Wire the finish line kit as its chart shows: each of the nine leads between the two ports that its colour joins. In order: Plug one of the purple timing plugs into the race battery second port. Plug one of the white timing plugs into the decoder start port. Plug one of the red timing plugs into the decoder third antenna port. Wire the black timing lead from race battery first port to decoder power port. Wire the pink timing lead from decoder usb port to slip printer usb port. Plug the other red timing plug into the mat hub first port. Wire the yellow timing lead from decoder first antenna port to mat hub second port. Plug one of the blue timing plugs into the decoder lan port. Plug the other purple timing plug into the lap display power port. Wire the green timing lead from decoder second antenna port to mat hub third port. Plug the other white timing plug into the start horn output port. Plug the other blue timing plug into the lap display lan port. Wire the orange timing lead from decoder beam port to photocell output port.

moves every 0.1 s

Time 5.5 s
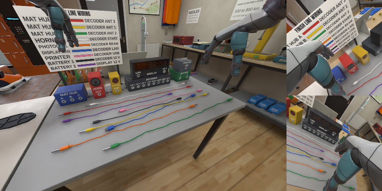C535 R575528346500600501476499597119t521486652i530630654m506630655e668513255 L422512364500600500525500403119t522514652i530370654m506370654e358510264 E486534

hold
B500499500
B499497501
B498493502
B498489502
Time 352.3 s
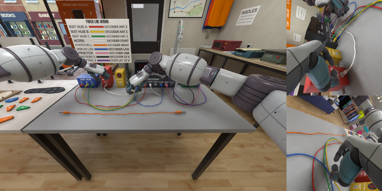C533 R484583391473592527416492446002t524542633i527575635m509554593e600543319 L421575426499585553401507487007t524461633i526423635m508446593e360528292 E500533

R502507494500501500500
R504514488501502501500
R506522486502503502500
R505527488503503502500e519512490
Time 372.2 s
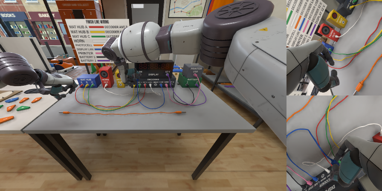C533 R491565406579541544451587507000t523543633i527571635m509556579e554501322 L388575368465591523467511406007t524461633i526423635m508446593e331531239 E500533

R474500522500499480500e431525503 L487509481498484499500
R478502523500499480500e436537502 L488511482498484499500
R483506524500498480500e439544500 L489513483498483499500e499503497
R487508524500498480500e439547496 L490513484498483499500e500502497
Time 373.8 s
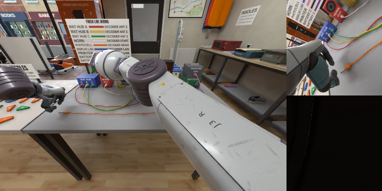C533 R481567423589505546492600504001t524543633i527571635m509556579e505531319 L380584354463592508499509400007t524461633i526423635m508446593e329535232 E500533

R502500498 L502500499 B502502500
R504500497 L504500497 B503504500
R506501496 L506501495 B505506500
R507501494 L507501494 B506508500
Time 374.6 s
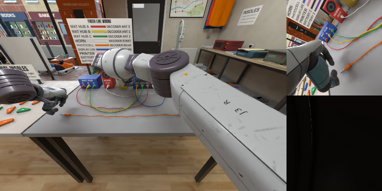C533 R487568418588505546492600504001t524543633i527571635m509556579e521527323 L386584349463592509499509400007t524461633i526423635m508446593e330535231 E500533

R512500490t502510495i502490494 L512500490 B510512500
R512500490t502512495i502488494 L511500490 B510512500
R512500491t502512494i502488493e518491503 L511501491 B509512500
R511499492e515491502 L510500492 B508511500
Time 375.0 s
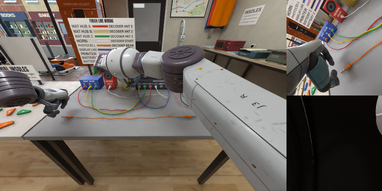C533 R492567414588505546492600504000t524543633i527571635m509556579e531523325 L391584345463592509499509400007t524461633i526423635m508446593e330535231 E500533

R508500492e513496502 L509500492 B507509500
R507500493t502509496i502491495 L508499493 B506507500
R507500496t501505498i501495497 L507500495 B505506500
R505499498 L505500497 B504504500
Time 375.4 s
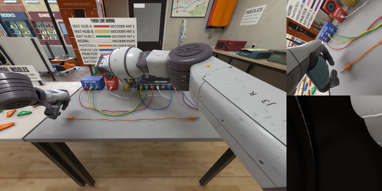C533 R495567411589505546492600504001t524543633i527571635m509556579e535522326 L394584343463592509499509400007t524461633i526423635m508446593e329535232 E500533

R502500498
L500499500500499500500
hold
R501499500
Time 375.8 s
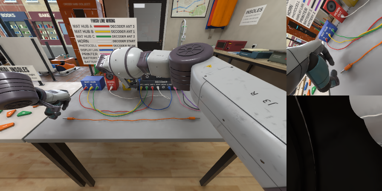C533 R495567411589505546492600504001t524543633i527571635m509556579e536522326 L394584343463592508500509400007t524461633i526423635m508446593e329535233 E500533

L500501500
hold
hold
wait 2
R501500499
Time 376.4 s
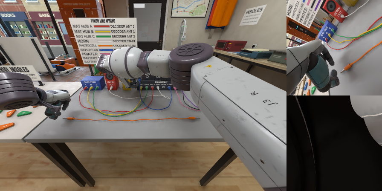C533 R495567411589505546492600504001t524543633i527571635m509556579e536522326 L394584343463592508500509400007t524461633i526423635m508446593e329535233 E500533

R502500498 B502502500
R503500497 B504503500
R504500496 B505504500
R505501495 B505505500
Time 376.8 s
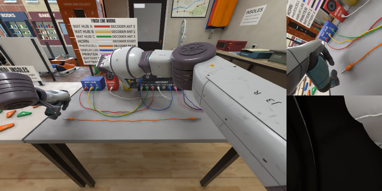C533 R496567410589505546492600504001t524543633i527571635m509556579e538521326 L394584342463592508500509400007t524461633i526423635m508446593e329535233 E500533

R507500494 B506507500
R507500492 B507507500
R507500492 B509508500
R508501491i501494497 B510509500
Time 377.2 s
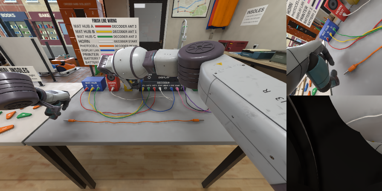C533 R499567407588505546492600504001t524543633i527571635m509556579e543521327 L394584343463592508500509400007t524461633i526423635m508446593e329535233 E500533

R510501491t501506498 B510510500
R510500489 B511510500
R511499488t501507497i502492496 B511510500
R511500489t501506498i501494497 B512511500
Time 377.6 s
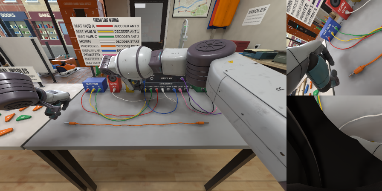C533 R504567402588505546492600504001t524543633i527571635m509556579e551519327 L394584343463592508500509400007t524461633i526423635m508446593e329535233 E500533

R512501489t501507497i501492496 B512512501
R511500488t501509496i501491495 B512512500
R511500488t501510496i502490495e514494499 B512512500
R512499488t501511495i502488494 B512511500
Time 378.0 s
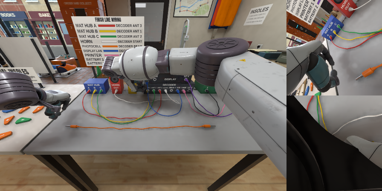C533 R508567397588505546492600504000t524543633i527571635m509556579e557517326 L394584342463592508500509400007t524461633i526423635m508446593e329534233 E500533

R512499488t502512494i503488493 B513511500
R512500488 B512511500
R511501489i502488493 B512511500
R510500489t502512495 B511511500
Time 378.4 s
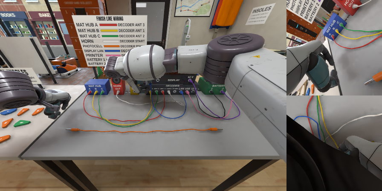C533 R513567392588505546492600504000t524543632i528571635m509556579e564516325 L394583342463592508500509400007t524461633i526423635m508446593e329534233 E500533

R509499489t502511495 B510510500
R510500490t502510496i502489494 B509509501
R509500491t502506498i501493497m500500499 B509508501
R508500493t502504498i501495497 B508508500
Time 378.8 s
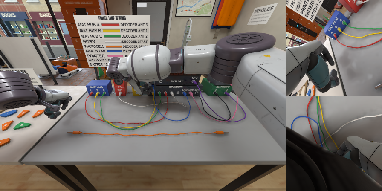C533 R517567387588505546492600504000t523543632i527571635m509556578e569515325 L394583342463592508500509400007t524461633i526423635m508446593e329534233 E500533

R507500494 B507507500
R505500494 B506506500
R504499495m500500501 B505504500
R504499496 B504503500
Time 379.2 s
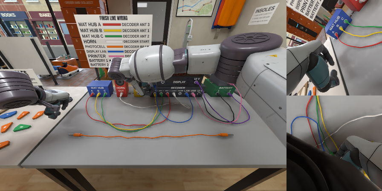C533 R520567385589505546492600504001t524542632i527571634m509556578e572515324 L394583342463593508500509400007t524461633i526423635m508446593e330534233 E500533

R503500497 B503502500
hold
hold
hold
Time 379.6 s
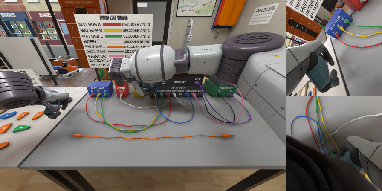C533 R520567384589505546492600504001t524542632i527571634m509556579e573515324 L394583342463592508500509400007t524461633i526423635m508446593e329534233 E500533

hold
hold
hold
Re498490498
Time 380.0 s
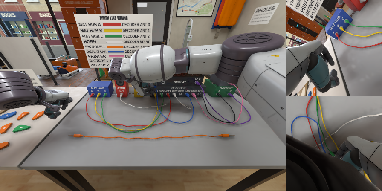C533 R520567384589505546492600504001t524542632i527571634m509556579e573515324 L394583342463592508500509400007t524461633i526423635m508446593e329534233 E500533

Re493475495
Rt501506498i501494497e489467493
Rt501507498i501493497e488465491
Rt501509497i501492496e484463490
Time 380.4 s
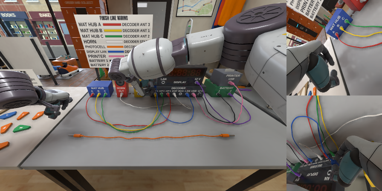C533 R520567384589504546493600505001t524542633i527571635m509556579e569503322 L394583342463592508500509400007t524461633i526423635m508446593e329534233 E500533

Rt502510496i502490495e483465489
Rt502511495i502489494e482466488
Rt502512495i502488493e480467487
R500499500e478468486
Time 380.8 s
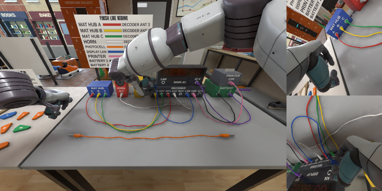C533 R520567384589504546493600505000t524543633i527571635m509556579e560489317 L394583342463592508500509400007t524461633i526423635m508446593e329534233 E500533

Rt502513495i503487493e476470485
Re477473485
R500499500
hold
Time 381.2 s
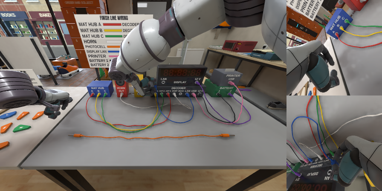C533 R520566384589504546493600505000t524543633i529571635m509556579e551478312 L394583342463592508500509400007t524461633i526423635m508446593e330534233 E500533

Rt502511495i500488493
Rt501507498i499492496m500500499
Rt502505498i500493496
hold
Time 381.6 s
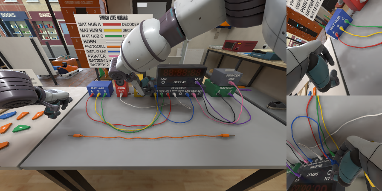C533 R520566384589505546492600504000t524543633i527571635m509556578e552478312 L394583342463592508500509400007t524461633i526423635m508446593e329534233 E500533

R501500500
R508500500i501494497m500500501e509501501
R516500499e524507504
R525500501e537513506
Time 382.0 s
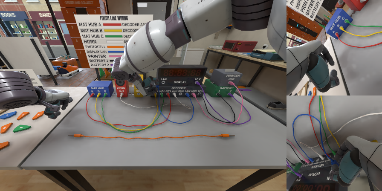C533 R524566384589505546492600504001t524542633i527571635m509556579e556480312 L394583342463593508500509400007t524461633i526423635m508446593e330534233 E500533

R530500503499499500500i501493496e546520507
R526500507t501507497e541522507
R517500510500499500500e529522507
R508500509t501508497i501492496e515514504
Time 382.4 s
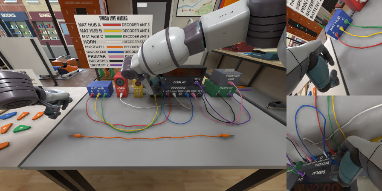C533 R534567387588507547491600503001t524542633i527571635m509556579e572488315 L394583342463592508500509400007t524461633i526423635m508446593e329534233 E500533

Rt501507498i501493497e505507502
hold
Rt501506498
Rt501506497
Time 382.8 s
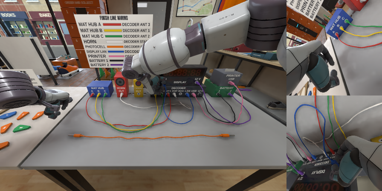C533 R534566388588506547491600504001t524543633i527571635m509556579e574490316 L394583342463592508500509400007t524461633i526423635m508446593e329534233 E500533

R500500501499500500500i501493496
R500499503498501500500
R501499505
R501500505
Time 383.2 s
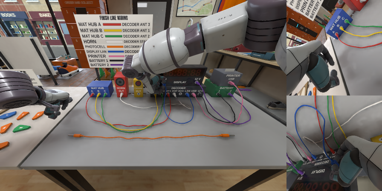C533 R534566389588507546491600502001t524542633i527571635m509556579e573490316 L394583342463592508500509400007t524461633i526423635m508446593e329534233 E500533

R500501505
R500500504
R500500503
R500500503
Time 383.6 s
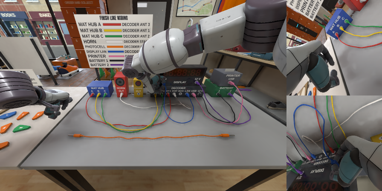C533 R534566390588507546491600502001t524542633i527571635m509556579e573491316 L394583342463592508500509400007t524461633i526423635m508446593e329534233 E500533

R500500504t502508497i502492496
R500500505t501510496i502490495
Rt501511496i502489494
Rt501512495i502487493
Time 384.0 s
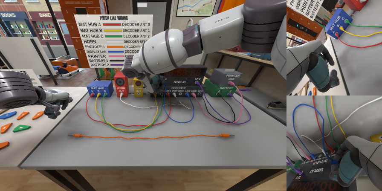C533 R534566391588507546491600502000t525543633i527571635m509556579e573492317 L394583342463592508500509400007t524461633i526423635m508446593e329534233 E500533

Rt501514494i502486492
Ri503485491
Rt502515493i504484491
R500499502t502517492i504483490
R500499503
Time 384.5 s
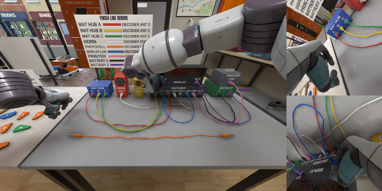C533 R534566392588507546491600502000t524543633i527571635m509556579e573492317 L394583342463592508500509400007t524461633i526423635m508446593e329534233 E500533

R500499504i504483489
R500499505
R500499504
R500499504e503506502
